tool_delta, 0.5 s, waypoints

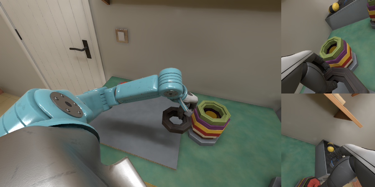R 444 98 136, 0 100 0, 80 0 60, 96, tips 15 -12 123, 21 106 124, 4 106 125. L 181 419 346, 0 100 -1, -83 -1 -56, 23, tips 15 -28 125, 21 -66 125, 5 -66 125. Base. Camera 618, 0 66 75, 100 0 0

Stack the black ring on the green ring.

R500500500 L534358476499501485485t502475492i499515495m500509496 B500500500
